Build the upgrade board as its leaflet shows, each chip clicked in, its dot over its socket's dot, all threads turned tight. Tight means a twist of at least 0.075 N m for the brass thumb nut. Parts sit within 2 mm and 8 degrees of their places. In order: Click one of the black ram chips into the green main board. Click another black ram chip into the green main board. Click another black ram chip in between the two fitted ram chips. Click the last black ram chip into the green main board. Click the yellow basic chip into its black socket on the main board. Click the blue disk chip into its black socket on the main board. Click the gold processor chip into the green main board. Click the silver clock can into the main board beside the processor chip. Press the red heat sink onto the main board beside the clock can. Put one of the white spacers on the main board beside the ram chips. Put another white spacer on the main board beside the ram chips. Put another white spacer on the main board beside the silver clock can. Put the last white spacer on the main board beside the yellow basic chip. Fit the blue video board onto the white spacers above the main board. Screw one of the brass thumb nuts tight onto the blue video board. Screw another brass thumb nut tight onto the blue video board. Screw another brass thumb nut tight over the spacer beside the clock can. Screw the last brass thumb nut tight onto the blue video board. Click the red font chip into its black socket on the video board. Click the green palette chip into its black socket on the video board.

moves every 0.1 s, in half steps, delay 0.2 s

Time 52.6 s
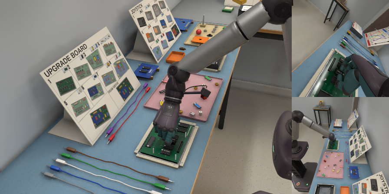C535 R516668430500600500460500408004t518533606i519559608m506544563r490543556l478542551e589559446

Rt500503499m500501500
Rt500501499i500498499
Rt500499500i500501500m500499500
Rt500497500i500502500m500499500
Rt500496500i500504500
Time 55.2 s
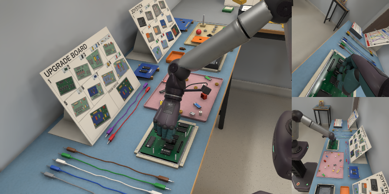C535 R516665430500600500460500408001t518532606i519553608m506544574r490540566l479539560e591558446

Rt500504501m500500501r500500501
Rt500503501m500500501r500500501l500500501
Rt500504500
Rt500504500
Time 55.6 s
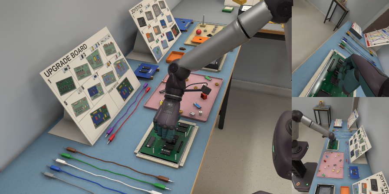C535 R516665430500600500460500408000t518538606i519551608m506544574r490540566l479539559e591558446

R502502500t500505500
R502508500t500501499i500498499
R502510498t500502498i500497498m500500498r500500498l501500498
R502508496m500500497r500500497
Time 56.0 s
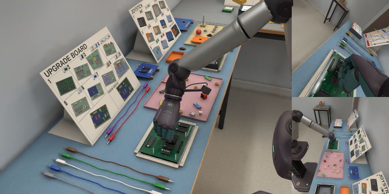C535 R516666430500600500460500408000t517540607i519552608m506544574r490540566l478539559e590558446

R504502498m500500497r500500497l501500497
R508502502m500500497r500500497
R508502505t501505498i501496498m500500497r500500497l500501498
R505500510i501495498m500500497r500500497l500500498
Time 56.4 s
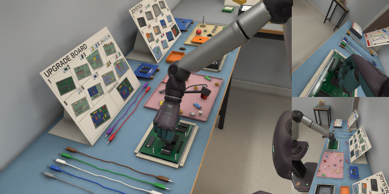C535 R516667430500600500460500408000t517540606i519551607m507544570r490540562l479539556e590558446

R498500508m500500497r500500497l500501498
R494500504m500500497r500500497l500501498
R494500498t501505497m500500497l500501498
R498500494m500500497r500501498l500501498
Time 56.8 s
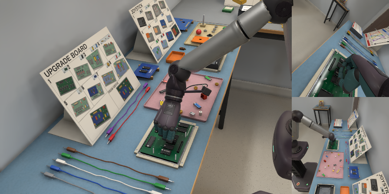C535 R516667431500600500460500408000t517540606i520550607m507544567r490540559l479540554e590558446

R502500494m500500497r500501498l500501498
R506500500m500501498l500501498
R506502502t500503499i500498499m500501498r500501498
R506506504t501505498i501496498m500501500e498500494
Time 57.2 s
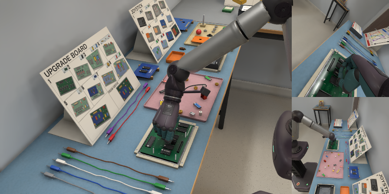C535 R515667430500600500460500408000t517540606i520550607m507544564r490541557l478542552e590559446

R504510502r499502499
R504512502m500501500
R504516500m500500499
R504518500
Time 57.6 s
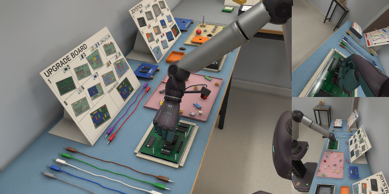C535 R516667430500600500460500408000t518540606i521550606m507545563r490543556l478542551e589559446

R504520500
hold
hold
hold
hold
